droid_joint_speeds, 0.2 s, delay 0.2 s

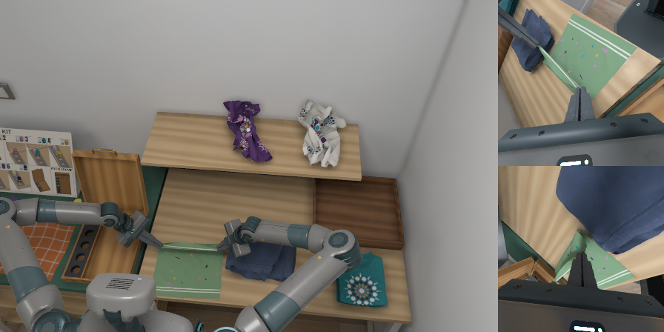R joints 107 49 -124 123 -90 34 -52, 543 -134 90, 16 51 -84, -81 -41 -41, 1. L joints 105 46 -121 121 96 -36 -65, 532 110 91, 9 -52 -85, -72 55 -41, 2. Torso joints 641. Base. Camera -332 -358 1637, 64 8 -76, 11 -99 -1

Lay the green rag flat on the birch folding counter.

[-0.14, 0.03, -0.02, 0.04, -0.07, -0.03, -0.44, 0.99, -0.17, 0.01, 0.02, -0.05, 0.20, -0.02, -0.81, 0.99, 0.001, 0.000, 0.000, 0.00]
